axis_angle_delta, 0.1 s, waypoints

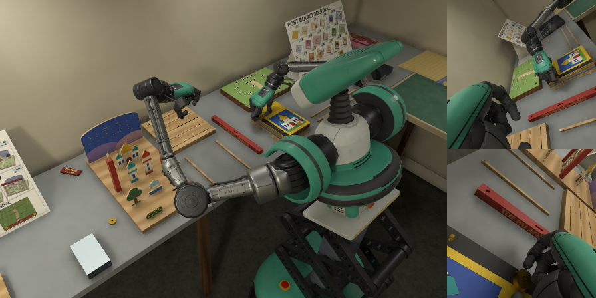R 492 -76 32, 0 -1 -100, 4 100 -1, 19, tips 17 23 107, 17 71 107, 6 43 74, -10 40 64, -22 40 57. L 481 286 262, 6 -26 -96, -23 94 -26, 17, tips 17 -24 106, 17 -69 108, 7 -43 74, -10 -40 66, -21 -39 59. Base. Camera -327 832 992, 56 -47 -68, -65 -76 0

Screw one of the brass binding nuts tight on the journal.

right position: 0.0 0.2 0.0; rotation: 0.01 0.01 1.00 53.7; gripper: 2.0; thumb: 0.0 0.0 0.0; index: 0.0 0.0 0.0; middle: 0.0 0.0 0.0; ring: 0.0 0.0 0.2; little: 0.0 0.0 0.2
left position: 0.0 0.0 0.0; rotation: 0.65 -0.39 0.65 0.1; thumb: 0.0 0.0 0.0; index: 0.0 0.0 0.0; middle: 0.0 0.0 -0.1; ring: 0.0 0.0 0.0; little: 0.0 0.0 -0.1
base: 0.0 -0.1 0.0
